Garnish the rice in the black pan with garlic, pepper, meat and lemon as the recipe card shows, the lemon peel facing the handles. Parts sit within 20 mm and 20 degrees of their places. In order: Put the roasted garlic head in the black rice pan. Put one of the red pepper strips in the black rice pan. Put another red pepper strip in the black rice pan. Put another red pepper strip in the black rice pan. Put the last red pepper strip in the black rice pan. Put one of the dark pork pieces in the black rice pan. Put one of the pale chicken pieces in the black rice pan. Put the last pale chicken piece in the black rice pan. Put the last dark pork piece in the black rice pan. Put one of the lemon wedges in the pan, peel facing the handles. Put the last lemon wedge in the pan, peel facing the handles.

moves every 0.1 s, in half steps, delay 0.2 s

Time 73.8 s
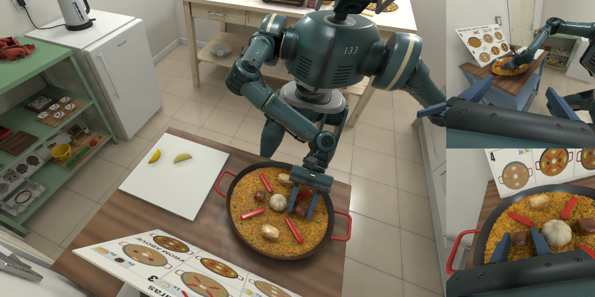C549 R556655321467556424408500540042e516595400 L642606362406531489496522597110e712644417

R478430526501506498500
R453432544501512498503
R428444555499518497500
R413462560499522497500
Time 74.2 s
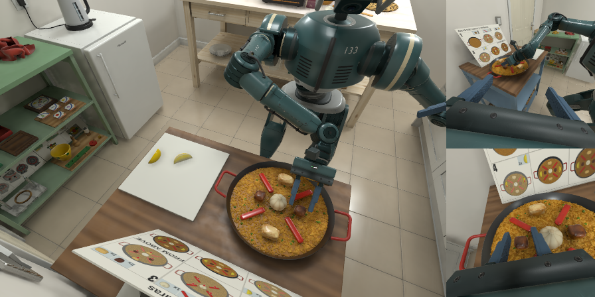C549 R554646323465556425409500542042e514588402 L642607362405531489496522597110e712644417

R405476562499524497500e438474547
R402482563499526497500e440476551
R401488562499526497500
R401494562499526497500
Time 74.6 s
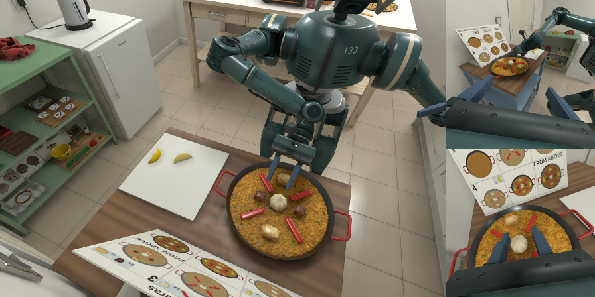C549 R537636336456557430416502555045e500581411 L642606362405531489496522597110e712644417

R401498562499524497500
R402500560499524497500e446498564
R399502561499526497500e452498565
R402504560499526497500e453504568
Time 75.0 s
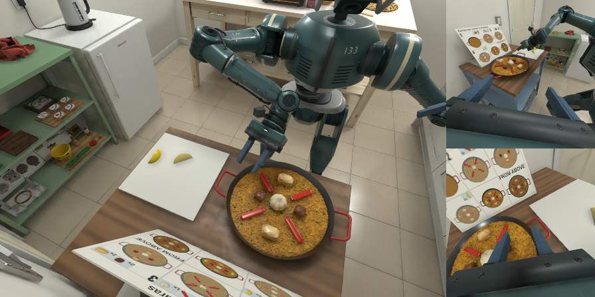C549 R516634349445557439428504569045e487580424 L642606362405531489496522597110e712644417

R402506560499524497500e455512573
R402510560499524497500e458516575
R401516558498524499500e465518572
R402524556497524498500e470520571
